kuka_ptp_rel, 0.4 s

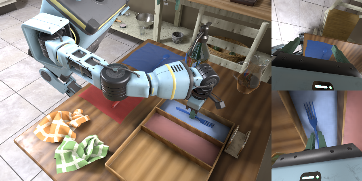R joints 122 21 -89 57 88 -88 50, 671 -188 779, 0 -1 -100, -24 -97 1, 13. L joints 150 76 -83 124 -66 112 -52, 370 362 981, 0 0 -100, 97 -26 0, 110. Torso joints 280. Base. Camera 657 -763 1446, -28 65 -71, 92 39 0

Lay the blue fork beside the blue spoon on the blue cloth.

R: PTP_REL {A1 2.44, A2 0.22, A3 -1.32, A4 0.33, A5 2.09, A6 -0.81, A7 0.06}
R: GRIP(10.2)
L: PTP_REL {A1 0.19, A2 -0.04, A3 0.13, A4 -0.09, A5 0.17, A6 0.18, A7 0.04}
SET_torso({t1 -1.4})
